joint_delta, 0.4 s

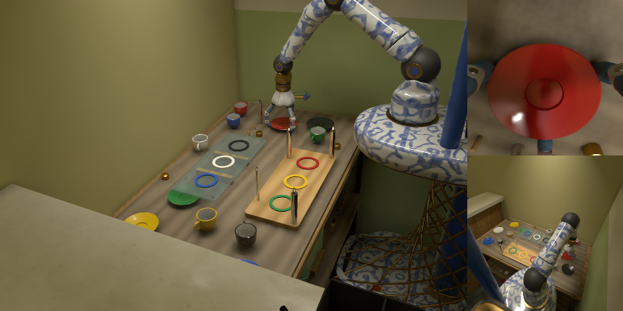R joints 13 51 4 98 -7 32 -87, 538 -81 33, 0 0 -100, 13 99 0, 103, tips 0 -62 147, 51 30 147, -50 29 147. Torso joints 576. Base. Camera -20 1330 839, 42 -74 -53, -89 -45 -7

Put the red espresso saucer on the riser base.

R500499500501500500500484t500502500i495498500m505497500 B500500500
